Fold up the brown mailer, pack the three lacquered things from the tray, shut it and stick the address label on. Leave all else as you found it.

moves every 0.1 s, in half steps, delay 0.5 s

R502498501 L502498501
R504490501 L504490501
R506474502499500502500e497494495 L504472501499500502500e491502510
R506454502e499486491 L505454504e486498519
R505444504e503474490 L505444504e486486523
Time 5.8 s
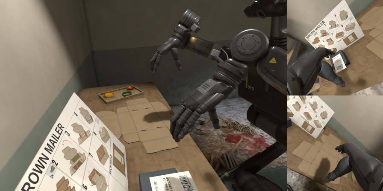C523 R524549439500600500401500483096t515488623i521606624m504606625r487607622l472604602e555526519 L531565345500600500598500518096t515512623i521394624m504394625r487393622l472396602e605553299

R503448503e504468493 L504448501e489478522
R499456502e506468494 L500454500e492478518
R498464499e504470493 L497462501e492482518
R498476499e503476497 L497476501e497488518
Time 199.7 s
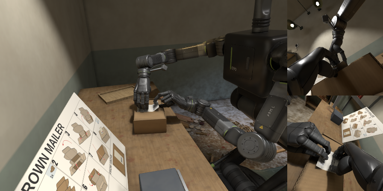C523 R499595445500600499484499401029t515524624i521569626m504567625r487568622l473570609e540553536 L512593445406534498534594501014t514468624i524438625m506439625r490459559l478460554e594606372

Rt501506499i500497499m500501500 Lr500500502l500500502
R501506498 L511504499t502508502r500500502
R501512496503500499500i500499500m500499501 L521502498l501500501
R503514499t500503499 L532500499500502500500r500501501
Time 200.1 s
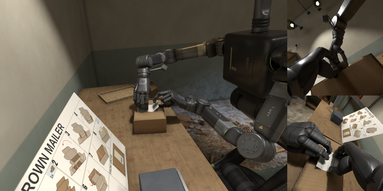C523 R499595445500600499484499401034t514521625i521571626m504570626r487568622l473570609e540553536 L512593445406534498534594501016t515468623i524437626m506438625r490459563l478460557e594606372

Rm500499501 L537500501r500501501l501501501
Rt498503499 L541498502499502497500
L544494501499500496500t500503500
Rt497501500m499504501 L546484500499500489500t499502500
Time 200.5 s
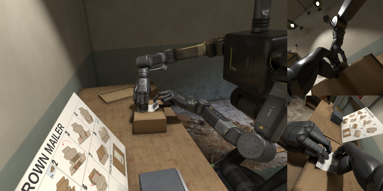C523 R499595445500600499484499401029t516525625i521568625m504569625r487568622l473570609e540553535 L513592445406534498534594501018t516471625i524437626m506438625r490459565l478460559e595606372

Rt498500500 L544476499501500484500t499498500e514506502
Ri500501500 L530478499500500485500t499495499
Rt497499501m500504502
Rt497498501i500501500 Lt499497500
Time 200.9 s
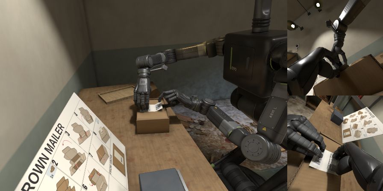C523 R499595445500600499484499401023t516528624i521566625m504566625r487568622l473570609e540553535 L521592445407536499536593500022t517474625i524437626m506438625r490460566l479461560e599608371

hold
Rt497497501
Rt496496501 Lt500499500
hold
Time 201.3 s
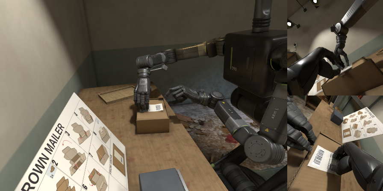C523 R499595445500600499484499401023t516529624i521567625m504567625r487568622l473570609e540553535 L527589446410544499544590500018t515470624i524437626m506438625r490460566l479461560e601609371

Rt496495501 L497500497
Rt496494501
hold
Rt495493500m500504502
hold
Rm500505502
Rt496494501 L502494486501500498500t500504500i500496500m500496500
